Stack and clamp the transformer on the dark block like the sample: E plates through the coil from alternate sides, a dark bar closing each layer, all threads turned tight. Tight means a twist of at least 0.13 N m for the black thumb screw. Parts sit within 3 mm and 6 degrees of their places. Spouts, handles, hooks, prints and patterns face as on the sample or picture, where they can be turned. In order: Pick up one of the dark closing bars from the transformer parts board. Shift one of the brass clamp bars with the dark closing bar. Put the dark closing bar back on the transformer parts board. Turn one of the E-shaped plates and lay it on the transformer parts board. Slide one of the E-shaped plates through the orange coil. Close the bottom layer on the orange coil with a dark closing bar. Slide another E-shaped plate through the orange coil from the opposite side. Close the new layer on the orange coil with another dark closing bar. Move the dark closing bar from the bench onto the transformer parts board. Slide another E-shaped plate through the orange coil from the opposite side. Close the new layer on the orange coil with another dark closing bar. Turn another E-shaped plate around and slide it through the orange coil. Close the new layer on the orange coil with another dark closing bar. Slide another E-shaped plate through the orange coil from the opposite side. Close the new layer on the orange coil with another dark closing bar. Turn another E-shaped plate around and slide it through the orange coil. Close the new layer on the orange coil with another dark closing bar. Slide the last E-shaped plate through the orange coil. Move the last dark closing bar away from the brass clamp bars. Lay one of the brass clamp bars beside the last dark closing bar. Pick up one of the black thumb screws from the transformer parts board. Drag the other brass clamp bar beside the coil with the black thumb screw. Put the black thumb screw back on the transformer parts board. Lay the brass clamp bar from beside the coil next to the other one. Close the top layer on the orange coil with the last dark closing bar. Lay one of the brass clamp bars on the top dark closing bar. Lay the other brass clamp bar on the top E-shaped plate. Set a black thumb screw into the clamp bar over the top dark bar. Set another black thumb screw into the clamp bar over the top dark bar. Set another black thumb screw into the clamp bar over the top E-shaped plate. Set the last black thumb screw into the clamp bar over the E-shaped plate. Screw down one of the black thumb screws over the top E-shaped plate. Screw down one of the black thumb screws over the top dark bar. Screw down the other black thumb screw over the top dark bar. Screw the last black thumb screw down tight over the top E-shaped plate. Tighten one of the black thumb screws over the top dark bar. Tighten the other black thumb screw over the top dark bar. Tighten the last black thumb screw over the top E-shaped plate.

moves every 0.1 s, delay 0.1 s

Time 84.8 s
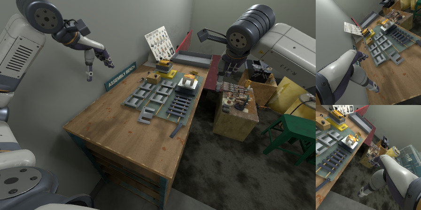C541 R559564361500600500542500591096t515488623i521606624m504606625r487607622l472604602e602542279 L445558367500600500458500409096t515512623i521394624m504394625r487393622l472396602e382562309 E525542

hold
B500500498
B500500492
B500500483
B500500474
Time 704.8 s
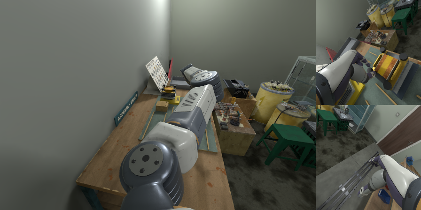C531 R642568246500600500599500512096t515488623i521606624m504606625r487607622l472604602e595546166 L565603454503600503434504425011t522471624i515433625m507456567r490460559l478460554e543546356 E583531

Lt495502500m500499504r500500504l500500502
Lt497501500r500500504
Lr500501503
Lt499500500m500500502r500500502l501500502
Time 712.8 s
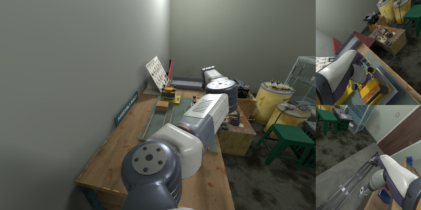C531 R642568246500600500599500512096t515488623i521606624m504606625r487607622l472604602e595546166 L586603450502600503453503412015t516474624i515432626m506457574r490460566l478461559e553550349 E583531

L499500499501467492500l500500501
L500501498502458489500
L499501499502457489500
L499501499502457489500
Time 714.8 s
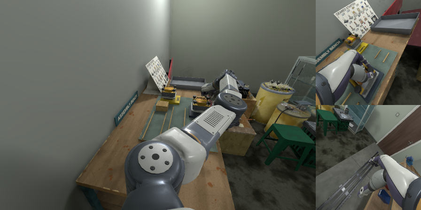C531 R642568246500600500599500512096t515488623i521606624m504606625r487607622l472604602e595546166 L586603449519596521567503426006t516468625i516438626m506457574r490460565l479461559e558561345 E583531

L501499501495519507500m500500497r500500497
L502499502494526509500t503470487m500500497r500500497l500500498
L502499501494530512500m500500497l501500498
L503499501496531513500i506530486m500500497r500500497l501499498
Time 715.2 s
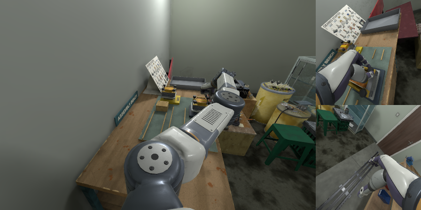C531 R642568246500600500599500512096t515488623i521606624m504606625r487607622l472604602e595546166 L586603450512599509542503409004t518467624i515439625m506457570r490460562l479460556e557559346 E583531

L503499501497532510500t498471487m500500497r500500497l500499498
L503499500498530507500e504490497
L504500500500519504500t494471487m500500497r500499497l500500498
L504500499
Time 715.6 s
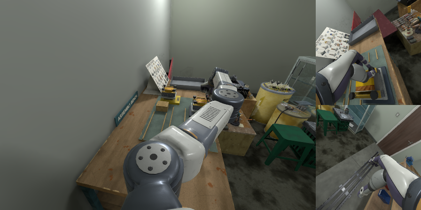C531 R642569246500600500599500512096t515488623i521606624m504606625r487607622l472604602e595547166 L586604450500600503501503400003t525466624i516440625m506456566r490460559l479460554e557558346 E583531

Lt490472488m500500497l500499498
hold
Lt496480492i504523490m500499499r499499499
Lt497493498i502508498m500500501r500499500l500501500
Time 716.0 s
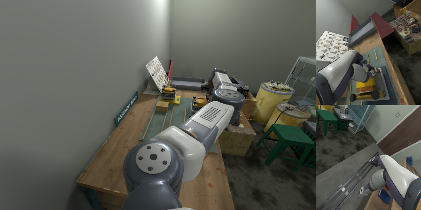C531 R642569246500600500599500512096t515488623i521606624m504606625r487607622l472604602e595546166 L586604450499600504499504400003t524466624i516440625m507456563r490459557l478459552e557557346 E583531

Lt500501500i499499500r500500501l500501501
Lt502504500i493496500
Lt503506500i497495499r500501500
Lt497507501i498495499m500500505r500501504l500500502
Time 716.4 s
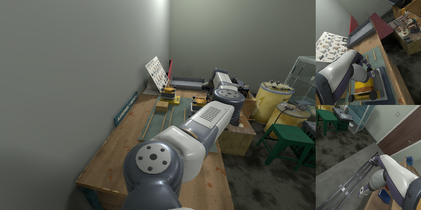C531 R642569246500600500599500512096t515488623i521606624m504606625r487607622l472604602e595546166 L587604450500600504498504400006t524468624i516436626m507456564r490459557l478460552e557557346 E583531

Lt493505501i498495499m500500504l500500503
Lt493503501i499498500l501501503
Lt495502500m500501504r500500502l501502503
Lt497501500r500500502l501501503
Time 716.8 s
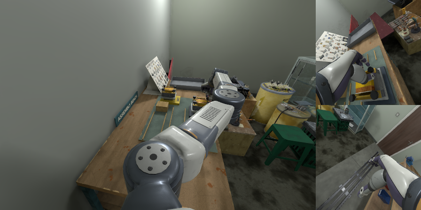C531 R642569246500600500599500512096t515488623i521606624m504606625r487607622l472604602e595546166 L586604450500600503498503400015t518474625i515431625m507457568r490460561l478460555e557557346 E583531

Lm500501504l501501502
Lr500500502l500500502
Lt499500500m500499502r500500502
L500499500
L500494500r499500502l500500501
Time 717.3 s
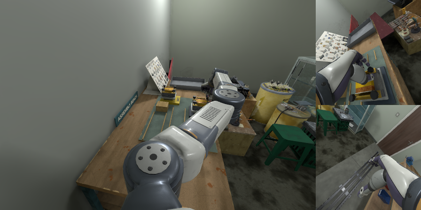C531 R642569246500600500599500512096t515488623i521606624m504606625r487607622l472604602e595546166 L586604450500600503498503400015t515474625i515432625m507458573r491460564l479461559e557557346 E583531

L499487498m499499501
L498483491500499500500r500500501
L497482483500497500500
L496486474500496500500e526486467
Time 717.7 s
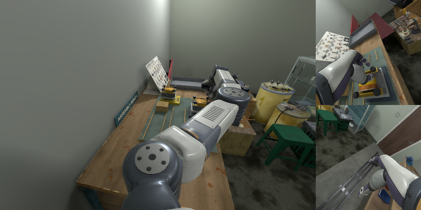C531 R642569246500600500599500512096t515488623i521606624m504606625r487607622l472604602e595546166 L586599447500600503500503400015t515474625i515432625m506457574r490460566l478461559e559555343 E583531

L494494468500496500500
L494503469499496500500
L495508476500497501500
L496511485500498501500
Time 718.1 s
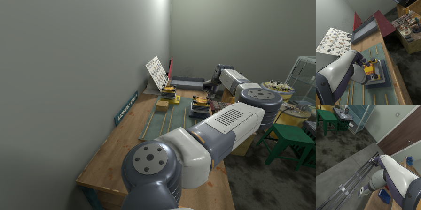C531 R642568246500600500599500512096t515488623i521606624m504606625r487607622l472604602e595546167 L583596436500600503505503400015t515474625i515432625m506457574r490460566l479461559e570549330 E583531

L498510492
L499506497
L500503499
hold
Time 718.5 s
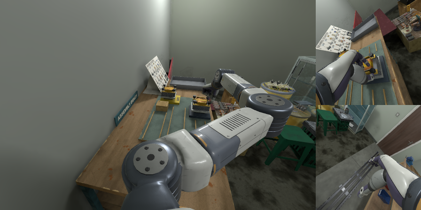C531 R642568246500600500599500512096t515488623i521606624m504606625r487607622l472604602e595546166 L583599432500600504506504400015t515474625i515432625m506457574r490460566l479461559e573551324 E583531

hold
hold
L499505500
L499509500500499500500
L500509500
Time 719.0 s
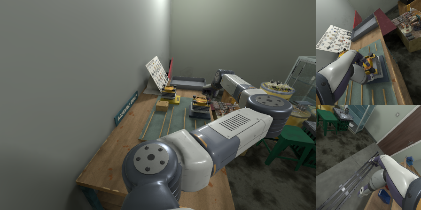C531 R642568246500600500599500512096t515488623i521606624m504606625r487607622l472604602e595546166 L582601432500600503506503400015t515474625i515432625m506457574r490460566l479461559e573552324 E583531

L501506500
L500503500
hold
hold
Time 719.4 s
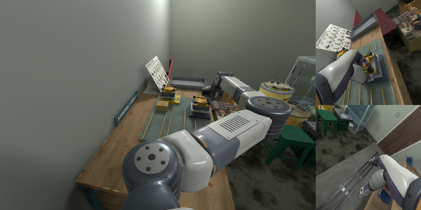C531 R642568246500600500599500512096t515488623i521606624m504606625r487607622l472604602e595546166 L583603432500600504507504400015t515474625i515432625m506457574r490460566l479461559e573553324 E583531

L500500500500501500500t500494500i500505500
hold
L500500500500501500500i500505500
L500500500500501500500t500495500i501505500
L500500500500502500500t500495500i501505500
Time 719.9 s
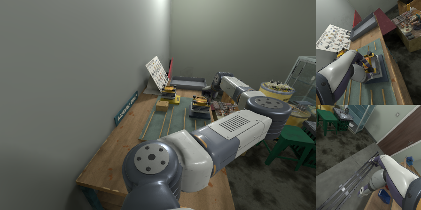C531 R642568246500600500599500512096t515488623i521606624m504606625r487607622l472604602e595546166 L582603432500600504506504400008t515469625i515436625m506457574r490460566l479461559e573553324 E583531

L500500500500503500500t500494498i501506498
L500501500500505500500t502483493i503517493m500500497r500500498l501499498
L500501500500510500500t503473488i505527488r500500497
L501500500500522500500t503471487i505529487l501500497e495477506
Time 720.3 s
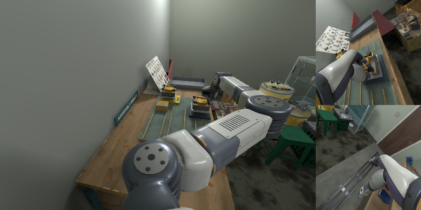C531 R642568246500600500599500512096t515488623i521606624m504606625r487607622l472604602e595546166 L582603432500600504502504400006t515467624i516437625m506456574r490460565l479461559e573552324 E583531

L501499500499533500500m500500497r500500497l501500497
L501499500500539499500t503475490i505525490r500500497
L500499500500540500500t503479492i504521491m500500497l500500498
L501499499500541500500t502486495i503514495m500500497r500500497l500500498
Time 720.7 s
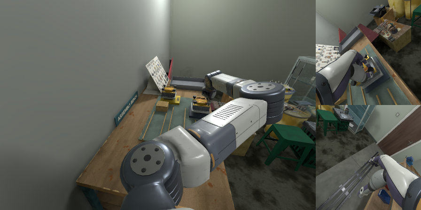C531 R642568246500600500599500512096t515488623i521606624m504606625r487607622l472604602e595546166 L583604432501600503462503408004t515467624i515438625m506456570r490460561l480461555e569542329 E583531

L501500499500541500500m500500497l500500498e473490531
L500499499500540499500t501487496i502513496m500500497r500499497l500499498
L500499499500537499500t501486495i502515495m500500497l500499498
L500499499500524500500t501486496m500500497
